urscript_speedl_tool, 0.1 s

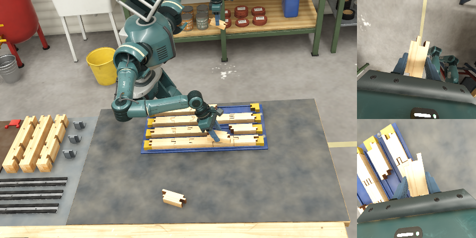R 25 1236 1206, 39 91 -13, -30 -1 -95, 43. L 91 1175 2069, 0 100 0, -19 0 -98, 43. Base. Camera 1332, -8 68 73, 99 12 0

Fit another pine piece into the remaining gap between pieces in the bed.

speedl(in_tool([-0.026, -0.276, -0.001, 0.34, 0.04, -0.65]), a=5) # right
rq_move(177) # right
speedl(in_tool([0.000, 0.000, 0.000, 0.00, 0.00, 0.00]), a=5) # left
rq_move(177) # left
set_base([0.000, 0.000, 0.00])
